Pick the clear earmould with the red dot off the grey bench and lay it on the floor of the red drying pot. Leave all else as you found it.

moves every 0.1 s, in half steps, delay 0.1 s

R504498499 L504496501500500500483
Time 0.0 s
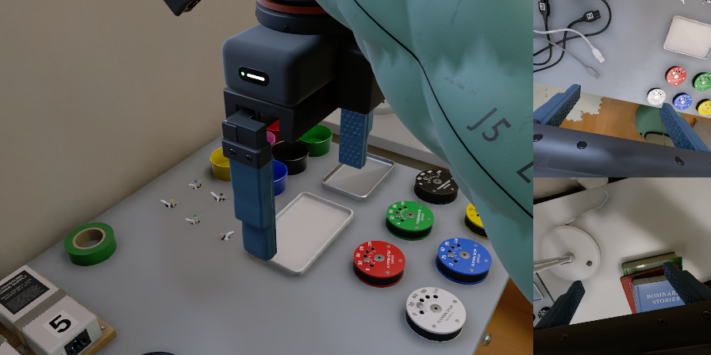C536 R567557495500600500559500580110e680553518 L505554322500600500559500581110e565551225

L500502510500494500500
L496512526500484500466e483500525
R502496501 L491524548500478500500e474498537
L486532569500474500460e467496549
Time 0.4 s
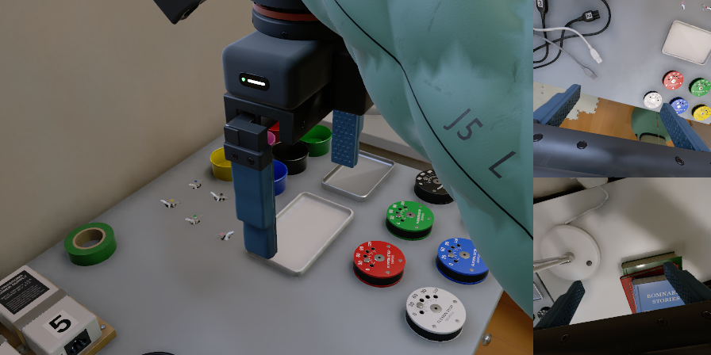C536 R567556495500600500559500580110e680552518 L503557327500600500552500586093e563550227

L483542580500470502465e462508561
L479542590500464502470e460514570
L481544589500460502500
L481542589500460500483
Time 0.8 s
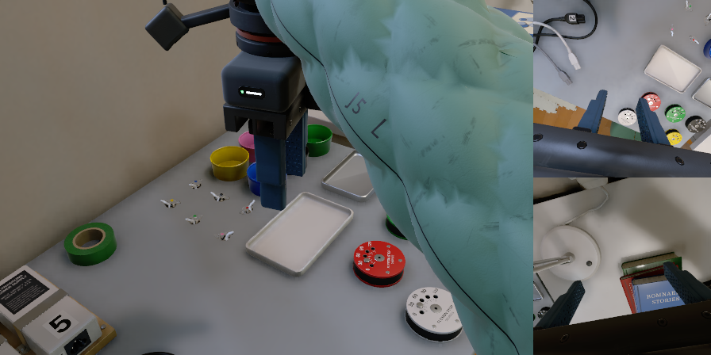C536 R567557495500600500559500581110e680553518 L499566345500600500529500596041e556552240

L481542589500460500500
L481544589500460502500
L481546591500460502500
L481546589500460502500
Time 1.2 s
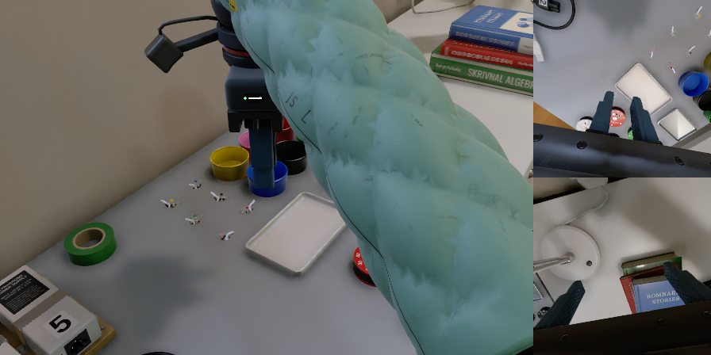C536 R567557495500600500559500581110e680553518 L494576363500600500501500600024e549557255

L480548587500458502500
L482552585500458502500
L484552576500464502500e483526580
L485550565500472502500e487522571
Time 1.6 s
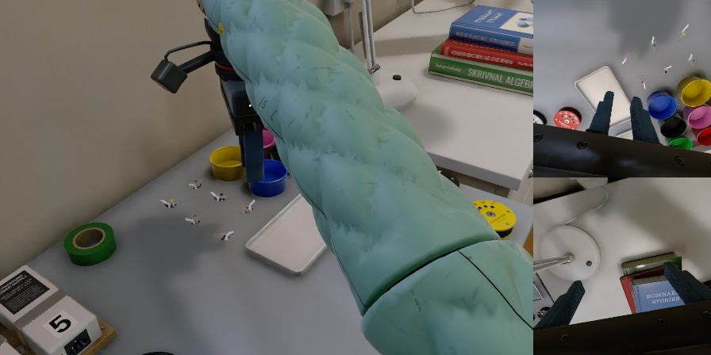C536 R567557495500600500559500581110e680553518 L490588381500600499473501596024e545563271

L491542546500480502500
L495534530500482500500
L498516515502488500500
L501504506
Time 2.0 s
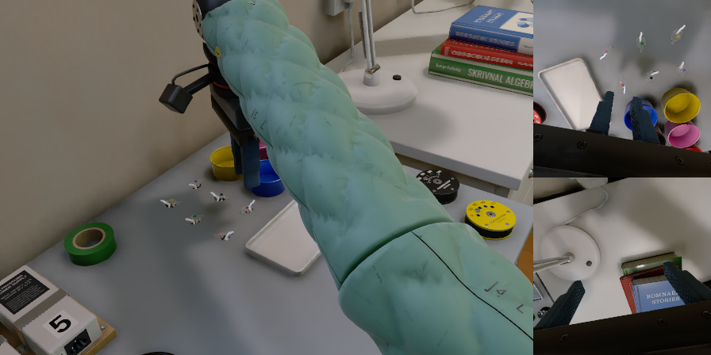C536 R567557495500600500559500581110e680552518 L488595388501600500460501592024e544566277

hold
hold
hold
L502496501
hold
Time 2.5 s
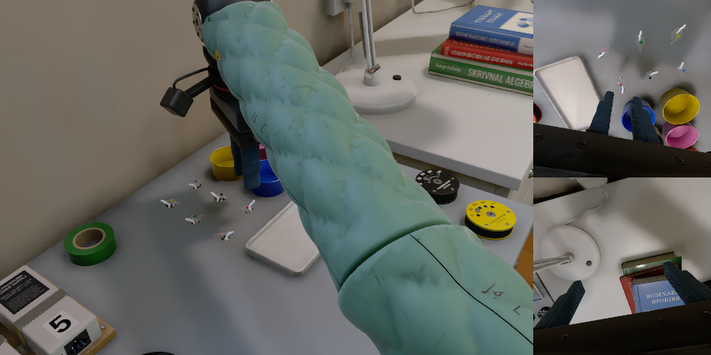C536 R567557495500600500559500580110e680552518 L488595388500600500460500592024e544566277

L504492501
hold
hold
hold
L500514498500488500500
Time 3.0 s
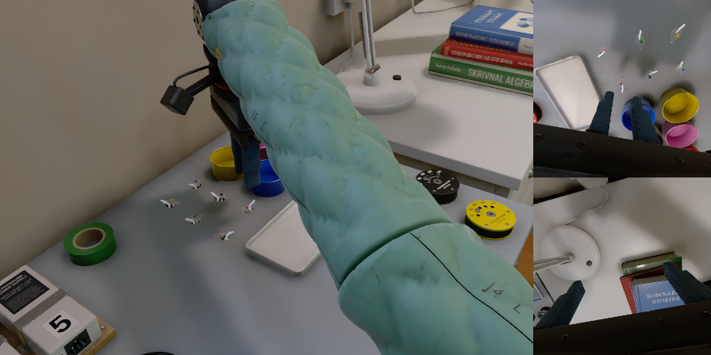C536 R567556495500600500559500581110e680552518 L488595388500600500460500592024e544566277

L497534495499476502500
L496548493499470502500
L499548496500470500500
L502540500500472500500
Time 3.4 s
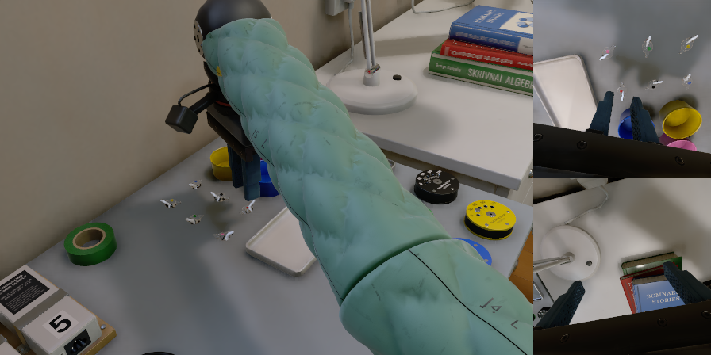C536 R567557495500600500559500581110e680552518 L487603387500600499446500584024e545570276

L504528501500474500500
L504516501500482500500
L502508500
hold
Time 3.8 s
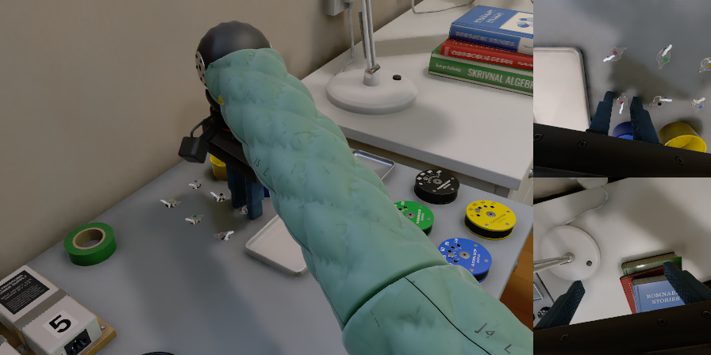C536 R567556495500600500559500581110e680552518 L487609387500600500433501575024e546572276

L502502500
L502502500500500502485
hold
hold
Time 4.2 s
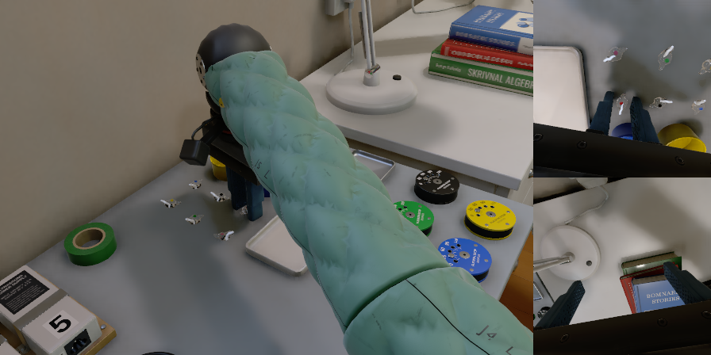C536 R567556495500600500559500581110e680552518 L487609387499600500433499574014e546572276

hold
hold
L502502500500500500496
hold
hold
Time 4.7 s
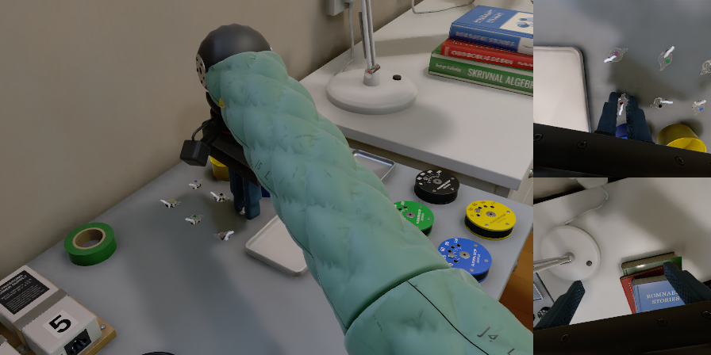C536 R567557495500600500559500580110e680552518 L487609387500600500433500574013e546572276

L502484501e496492516
L503466503
L505440511
L510432524
L515448554
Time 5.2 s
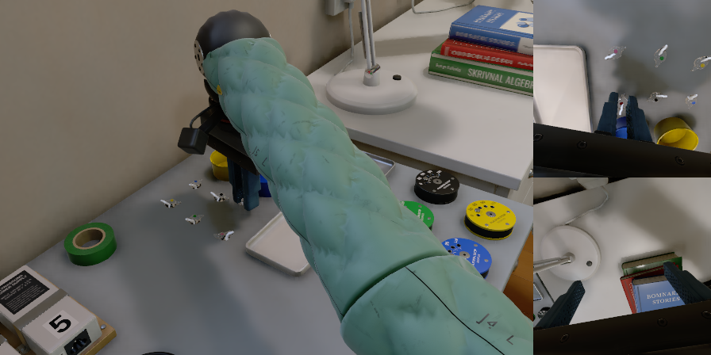C536 R567557495500600500559500581110e680552518 L487601388500600500433500574013e545568278

L520472580
L525490595
L526496597e491500597
L526496597
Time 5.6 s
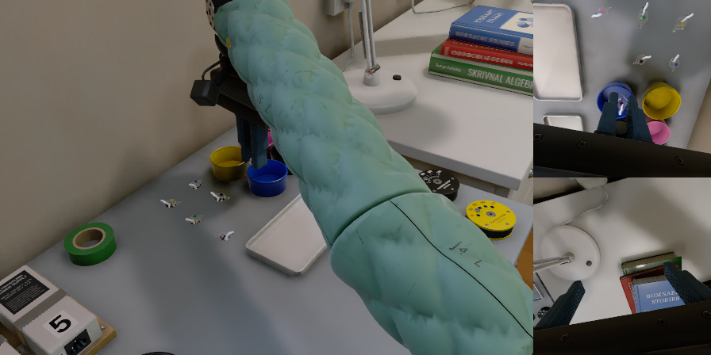C536 R567557495500600500559500581110e680552518 L491597405500600500433500574013e543568294

L524494595
L526496597
L526496597
R502498500 L524498589
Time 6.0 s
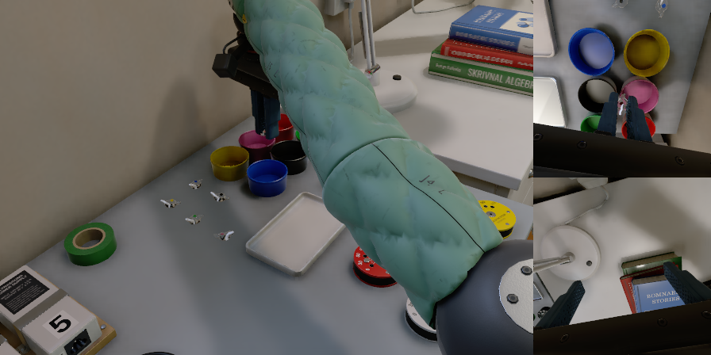C536 R567556495500600500559500581110e680552518 L496597425500600500433500574013e543568312

L521500575e508496582
L515506554
L510508531
L505506511
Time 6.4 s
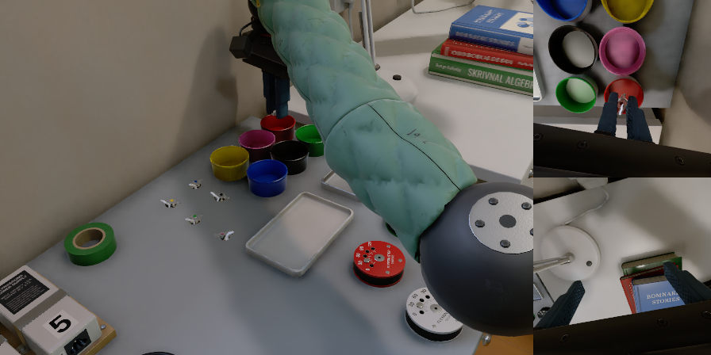C536 R567557495500600500559500581110e680552518 L499598438500600500433500574013e544567322

hold
L502496500
hold
hold
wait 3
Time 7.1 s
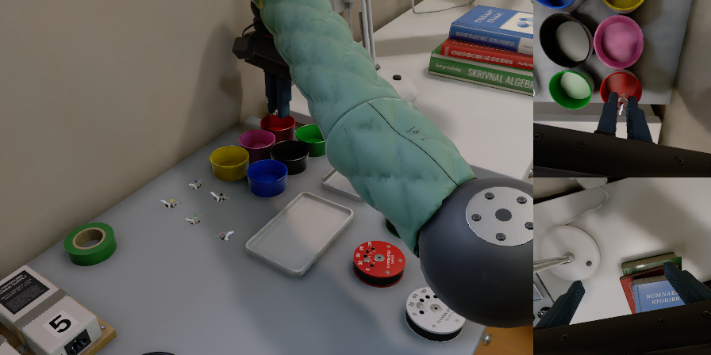C536 R567557495500600500559500580110e680552518 L500599439500600500433500575013e544567323

hold
L500506492
L497516488
L497526488
L500528494
L501526498
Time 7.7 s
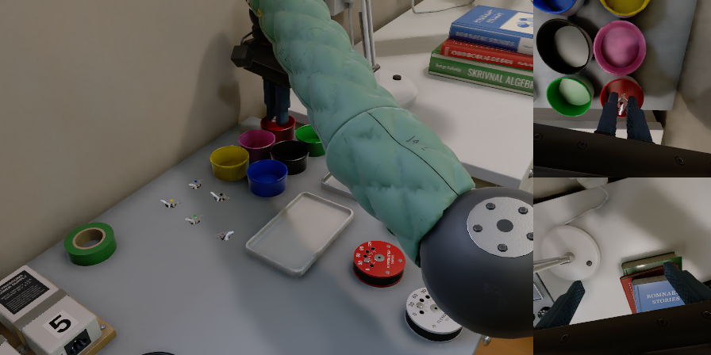C536 R567557495500600500559500581110e680552518 L499603438500600500433500574013e544570321

L502522500
L502516500
L504514499
L502508500
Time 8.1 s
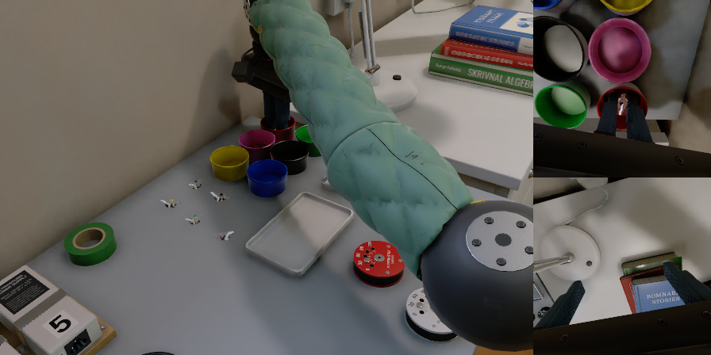C536 R567557495500600500559500581110e680552518 L499608438500600500433500575013e544572321

L502506500
hold
hold
L502498500
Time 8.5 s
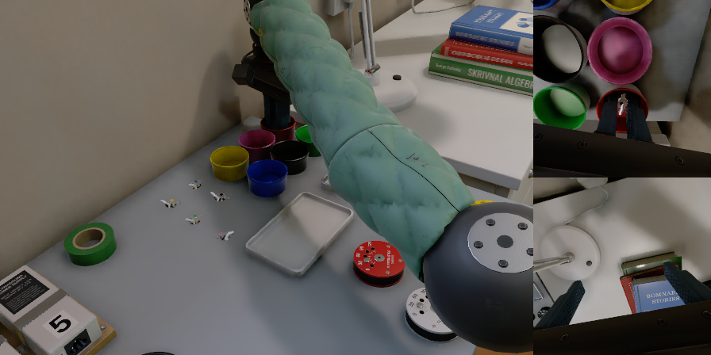C536 R567557495500600500559500581110e680552517 L499608438500600500433500575013e545572321

hold
hold
hold
L504496499
hold
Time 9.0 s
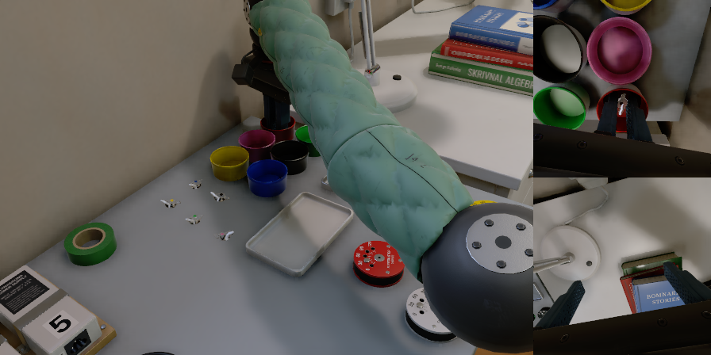C536 R567557495500600500559500581110e680552517 L499608438500600500433500574013e545572321

hold
hold
L502496500500500500510
L502496500500500500505
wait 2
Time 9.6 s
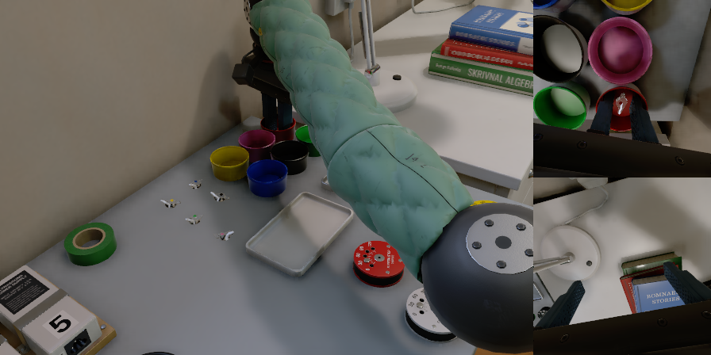C536 R567557495500600500559500581110e680552518 L499608438500600500433500574018e544572321

hold
hold
L502492500
L502482500
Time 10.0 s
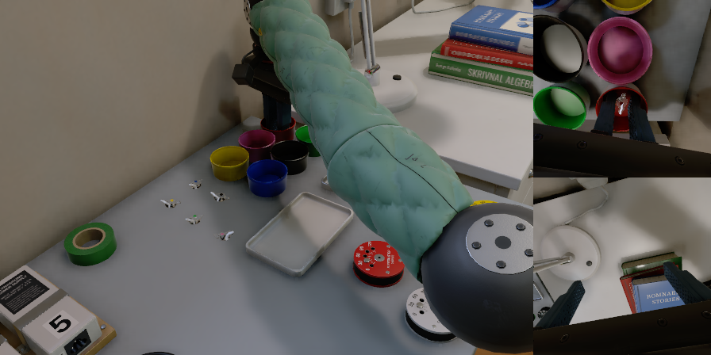C536 R567557495500600500559500581110e680552518 L499608438500600500433500574018e544572321

L502466500
L502440500
L502418500
L504406499
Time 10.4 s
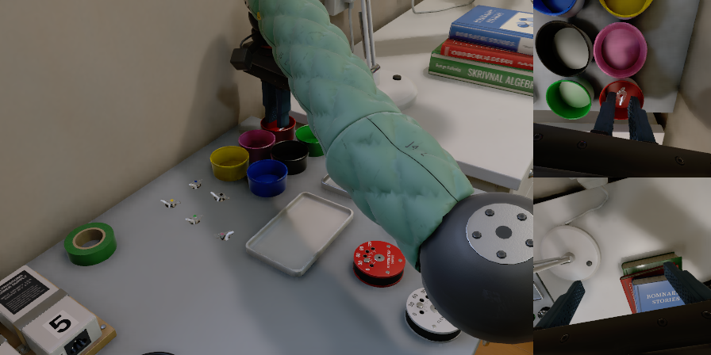C536 R567557495500600500559500581110e680552518 L499597438500600500433500574018e544568322

L504412499500500500532e496456526
L502430501e495448522
L502454500e496454516
L502474500e499472513
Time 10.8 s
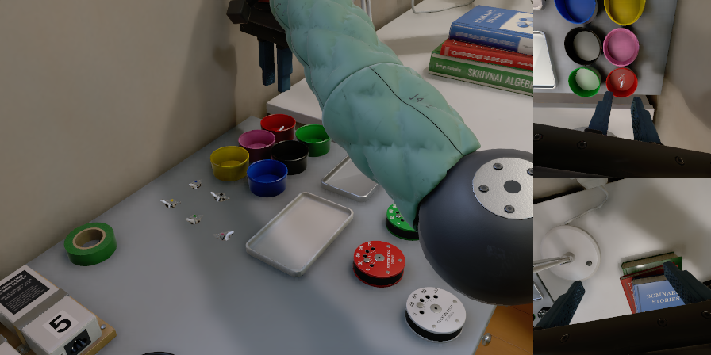C536 R567557495500600500559500581110e680552518 L499583438500600500433500575048e542558322

hold
hold
hold
hold
hold
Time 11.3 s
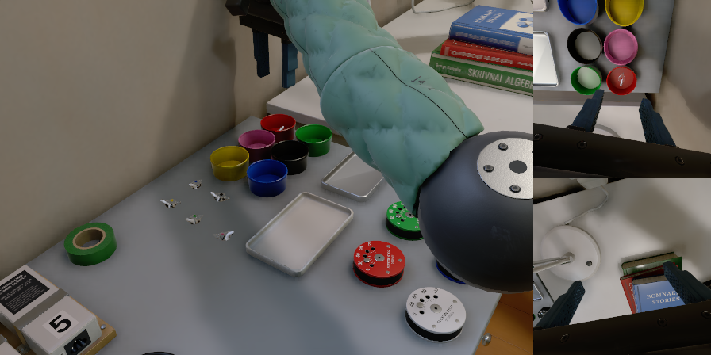C536 R567557495500600500559500581110e680552517 L499582438500600500433500574050e542556322

hold
hold
hold
L504496501
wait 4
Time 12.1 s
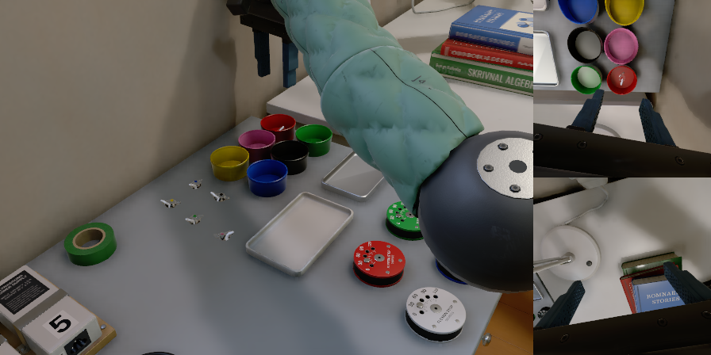C536 R567557495500600500559500581110e680552518 L499582438500600500433500574050e542556322

hold
hold
hold
hold
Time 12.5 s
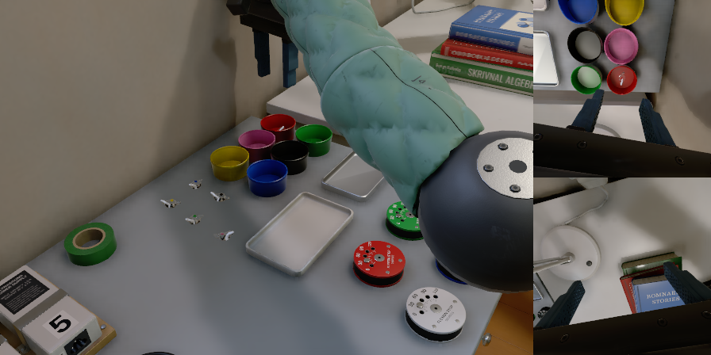C536 R567557495500600500559500581110e680552518 L499582438500600500433500574050e542556322

hold
hold
hold
hold
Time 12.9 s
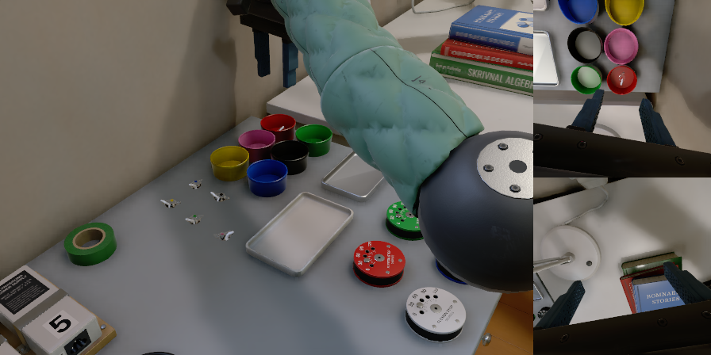C536 R567557495500600500559500581110e680552518 L499582438500600500433500574050e542556322

done
